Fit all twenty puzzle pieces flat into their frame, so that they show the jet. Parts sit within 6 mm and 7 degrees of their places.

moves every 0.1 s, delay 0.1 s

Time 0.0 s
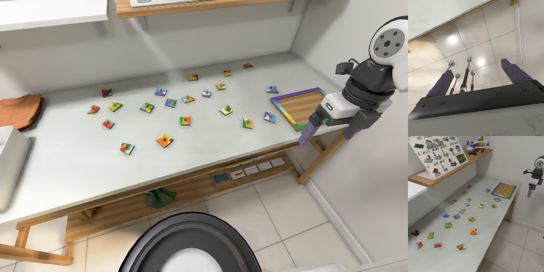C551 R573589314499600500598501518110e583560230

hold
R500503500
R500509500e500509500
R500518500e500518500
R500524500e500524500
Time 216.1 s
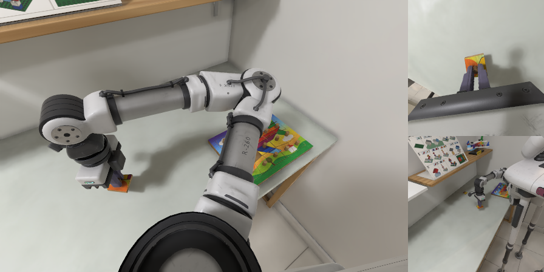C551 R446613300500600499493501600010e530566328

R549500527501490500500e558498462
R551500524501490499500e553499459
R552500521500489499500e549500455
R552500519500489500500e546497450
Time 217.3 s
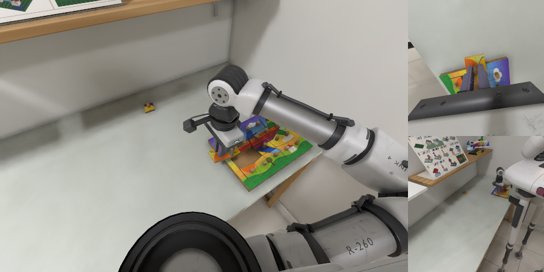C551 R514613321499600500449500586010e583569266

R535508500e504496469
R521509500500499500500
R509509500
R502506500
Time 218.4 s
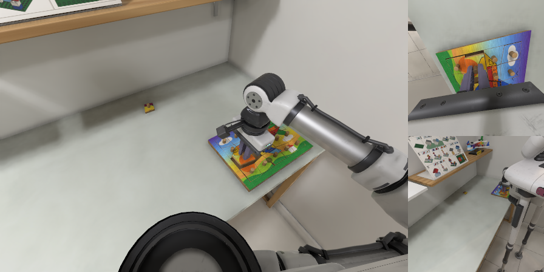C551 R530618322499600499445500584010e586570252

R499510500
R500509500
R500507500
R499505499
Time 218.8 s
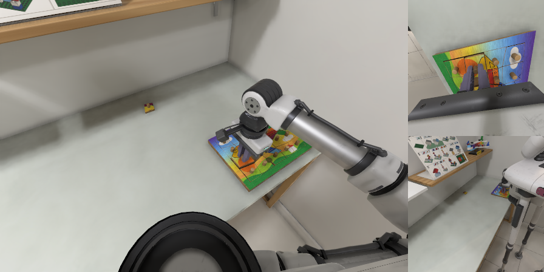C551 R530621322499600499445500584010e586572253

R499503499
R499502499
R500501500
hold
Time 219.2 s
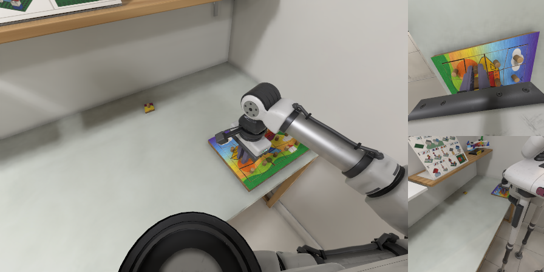C551 R529623321499600499445500584010e586573252

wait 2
R500500500500500499512
hold
R500500500500500500500
hold
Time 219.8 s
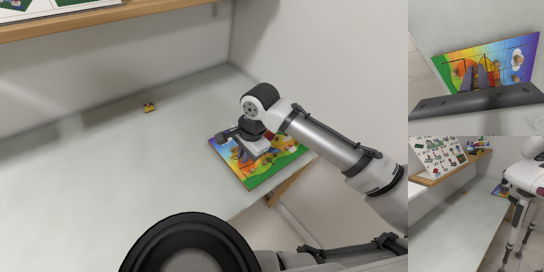C551 R529623321500600499445500584010e586573253

hold
hold
R500497500
R499490500
R495482503500501500500e498486507
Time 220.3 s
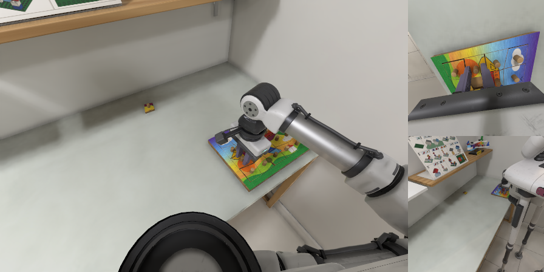C551 R529623321500600499445500584022e586573253

R489478508500502500500
R479481516500505500500
R468488525500508500500
R459495531500509500500e485485554
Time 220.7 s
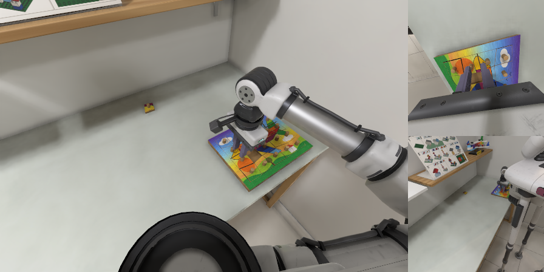C551 R524615325500600499449500586022e584567260

R455498533500510500500e481487556
R455500533500510501500e476488554
R455500534501510501500
R455500534501511500500
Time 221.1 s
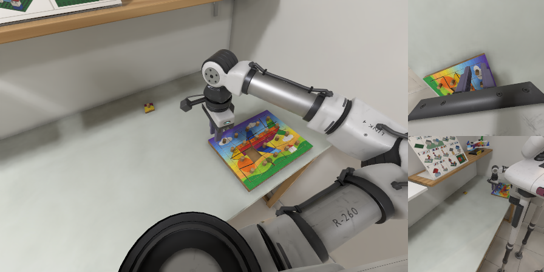C551 R506613339500600499462501592022e576561284

R454500534500511500500
R455500534500511500500e464495544
R455500534501510500500e461494540
R456500534501510500500e459496537
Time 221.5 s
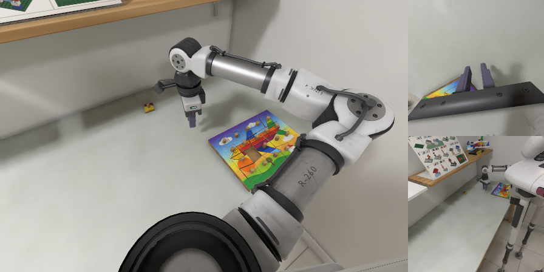C551 R487613354500600499477501597022e561558305

R456500534500511501500e458498534
R456501534500511501500e456499531
R455500534501510500500
R456501534501510500500
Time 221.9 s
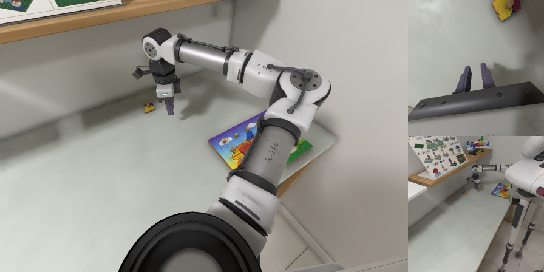C551 R467613369499600498493502600022e542557320

R457501533501510500500
R462504530501508500500e455504517
R469508524e462506513
R479511516500501500500e474507508
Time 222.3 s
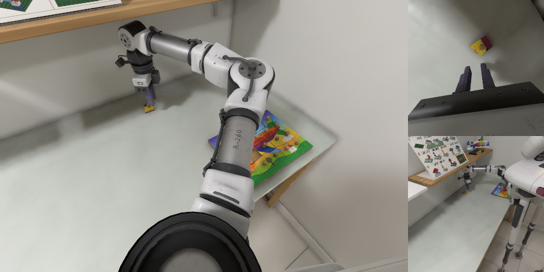C551 R449614383500600499507501600022e521559330

R490511509
R497508504501500500500
R500504501
hold
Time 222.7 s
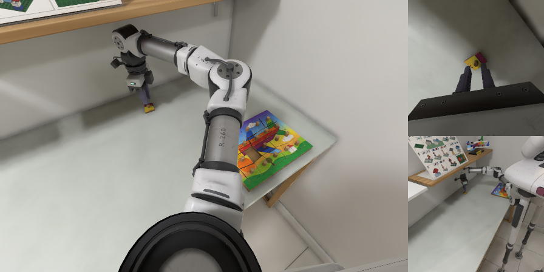C551 R443618387500600499508501600022e513561333

hold
hold
R500504500
R500507500
R500511500
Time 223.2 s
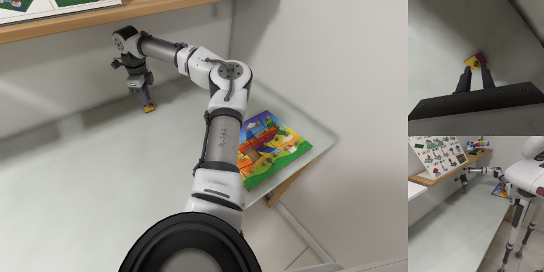C551 R443619387500600499508501600022e513562333

R500513500
R500512500
R500509500500500500477
R500505500
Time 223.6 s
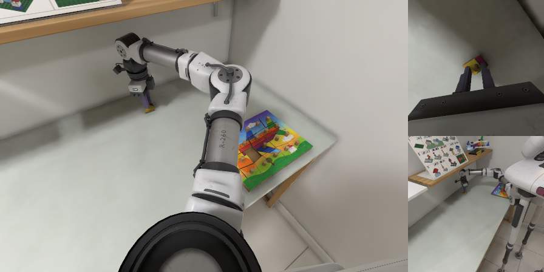C551 R443624387500600499508501600022e514565333

R500503500
hold
hold
hold
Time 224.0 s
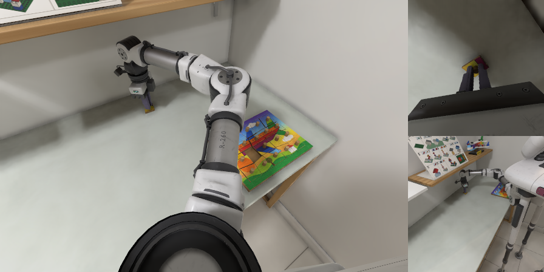C551 R443626387500600499508501600011e514566333

hold
hold
R500493500
R501485499e501490498
R506478497e506486496
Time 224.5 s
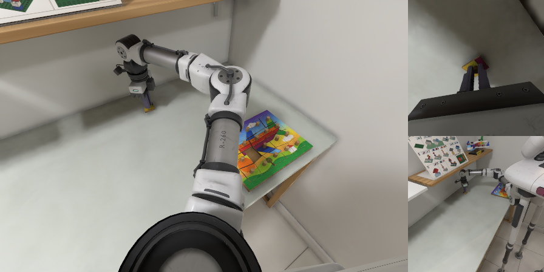C551 R443624387500600499508501600011e514565333

R512476493e512486495
R522479487500499500500e525488491
R532486480500498500500e536490487
R541493476499497500500e545493482
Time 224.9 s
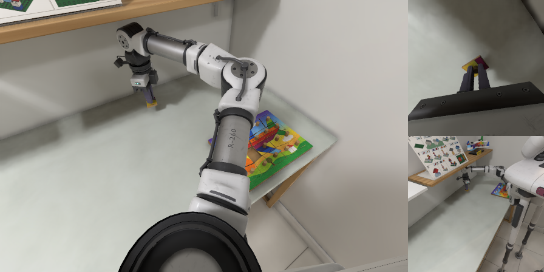C551 R450614383500600500507500600011e520559331

R545498473499497500500e547495479
R546500471499497500500e548497475
R546500471499496500500e547500472
R547500472499496500500e545500469
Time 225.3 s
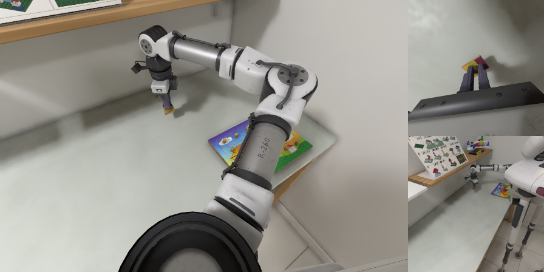C551 R469613371499600500503500600011e540557321

R547500472500497500500e542498466
R547500471500497500500
R547500471499497500500
R547501472499497500500
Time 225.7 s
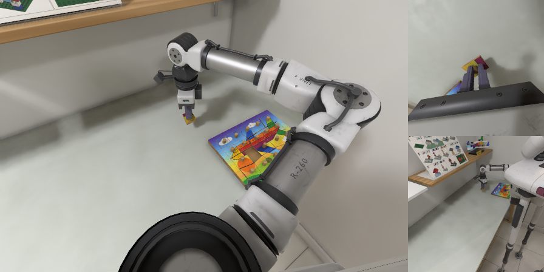C551 R489613358499600500498500600011e559557307

R547501472499497500500e532501456
R547500471500497499500
R546499471500496499500
R546500472499496500500
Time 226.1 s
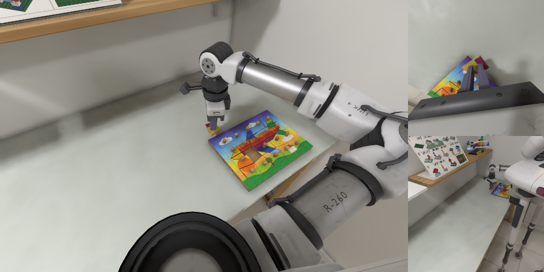C551 R509613346499600500493500600011e573558287

R547501472499497500500e520506449
R546501472500497500500
R544501473
R537505478499499499500
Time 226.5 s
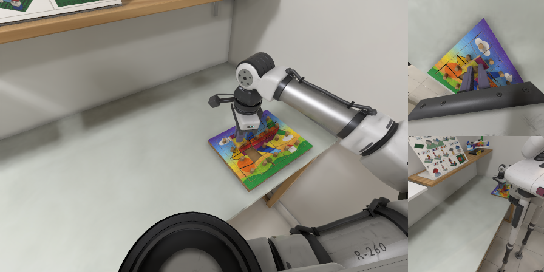C551 R529613334499600500488500599011e583561265

R528509484499499499500
R516510490e503505481
R507509495e501502491
R502506499
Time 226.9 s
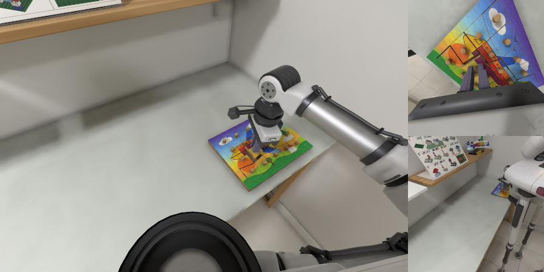C551 R539617327499600499487500599011e585565251

hold
hold
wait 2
R500504501
R500508501
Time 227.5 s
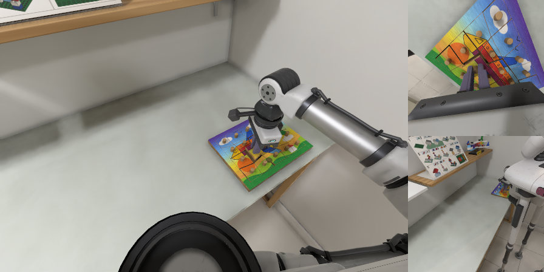C551 R539618327500600499487501599011e585566251

R500510500500499500500
R500510500
R500507500
R500505500
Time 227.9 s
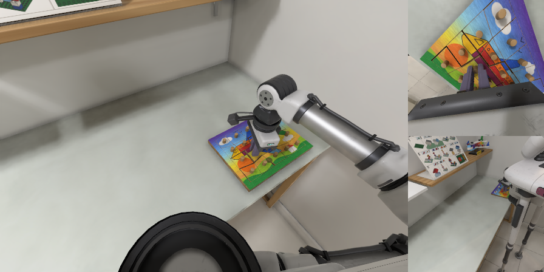C551 R539622327500600499486501599011e586568251

R500503500
R500502500
hold
hold
